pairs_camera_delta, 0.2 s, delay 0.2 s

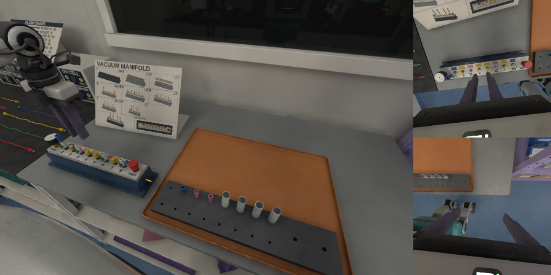R 389 106 75, 0 74 67, 89 30 -34, 128. L -392 -13 539, -1 74 67, 95 23 -23, 26. Base. Head 27 42. Camera 534, 0 -74 -67

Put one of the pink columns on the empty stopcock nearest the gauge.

R: rotation rx=+0.1 ry=+0.0 rz=+0.0 | L: position x=+97 y=+29 z=-16 rotation rx=-0.4 ry=+0.4 rz=-0.4 | base forward=+0 left=+0 turn_left=+0.0 | head pan=+0.1 tilt=+0.0
